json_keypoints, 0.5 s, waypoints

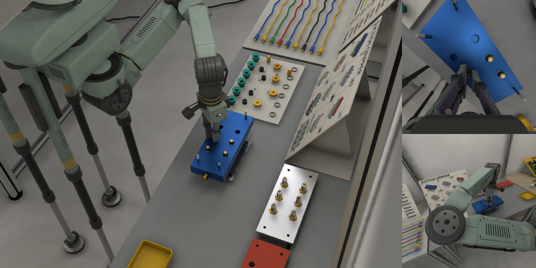R 544 67 937, 0 0 -100, 84 -55 0, 9. Base. Camera 1073 -720 2029, -39 53 -75, 85 52 -8
{"arm": {"points": [544.3, 66.8, 1057.0, 531.8, 74.7, 937.1, 555.8, 59.0, 937.0]}, "base": [0.0, 0.0, 0.000]}

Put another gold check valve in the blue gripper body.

{"arm": {"points": [544.1, 66.8, 1056.5, 526.7, 77.9, 936.6, 560.9, 55.6, 936.5]}, "base": [-0.1, 0.2, 0.000]}
